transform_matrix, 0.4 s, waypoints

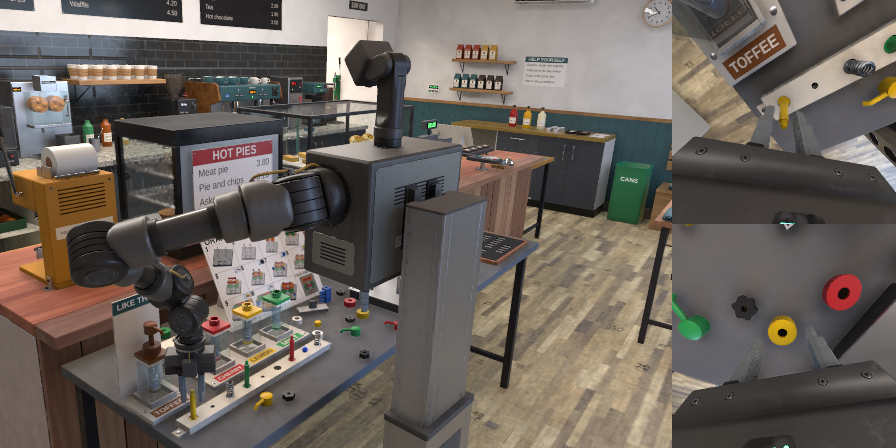R 383 -381 47, 0 0 -100, 70 -71 0, 58. L 309 357 78, 1 0 -100, -63 -77 0, 27. Base. Camera -676 1013 856, 62 -73 -29, -75 -66 3
right matrix: 0.713 0.701 -0.001 0.383 0.701 -0.713 0.002 -0.381 0.001 -0.002 -1.000 0.047; gripper: 0.058
left matrix: 0.775 -0.632 0.007 0.309 -0.632 -0.775 -0.003 0.357 0.008 -0.002 -1.000 0.078; gripper: 0.027
base: 0.000 0.000 0.000

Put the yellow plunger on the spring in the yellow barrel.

right matrix: 0.713 0.701 -0.001 0.383 0.701 -0.713 0.002 -0.382 0.001 -0.002 -1.000 0.046
left matrix: 0.776 -0.631 0.008 0.309 -0.631 -0.776 -0.004 0.357 0.009 -0.002 -1.000 0.078; gripper: 0.010
